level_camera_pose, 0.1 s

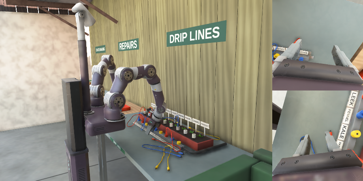R 79 547 1403, -37 87 33, 62 -3 78, 47. L -186 481 1829, 0 100 0, -46 0 89, 94. Base. Camera 636, -1 17 99, 100 4 0
R520637601463587533562497578047 L454620707500600500454500589094 B500500500

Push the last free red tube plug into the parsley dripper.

R524646608456581540567499575047
